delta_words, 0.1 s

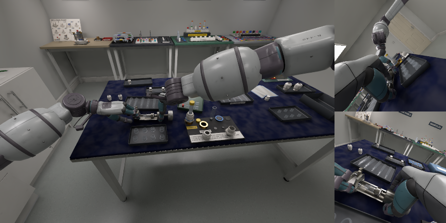R -36 468 531, -21 98 -1, -3 0 100, 32, tips 21 22 153, 21 94 155, 8 54 93. L -176 459 484, 55 79 28, -83 56 3, 18, tips 21 -31 154, 23 -85 155, 8 -54 93. Base. Head -1 40. Camera 504, 0 65 76, 100 0 0

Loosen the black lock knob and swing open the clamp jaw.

R right 0 close 2t500499500i501495500m501500500 L right 2 down 3 away 4t500500500i500500500m500500500 B500500500 E499500
